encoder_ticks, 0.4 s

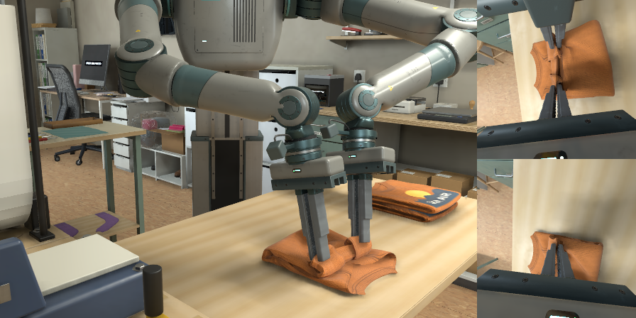R joints 64 -3 -85 59 -121 69 -68, 682 143 42, 18 16 -97, -71 -66 -24, 6. L joints 71 45 -105 107 46 -60 29, 611 239 42, 35 -3 -94, -71 -66 -24, 5. Torso joints 842. Base. Camera 1432 -39 388, -97 5 -23, 5 100 0
2779,2012,1080,2724,672,2836,1272,6,2860,2559,853,3269,2571,1362,2381,5,842,0,0,2048

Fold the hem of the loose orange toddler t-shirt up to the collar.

2779,2014,1080,2727,672,2837,1273,4,2860,2559,853,3269,2571,1360,2381,3,842,0,0,2048
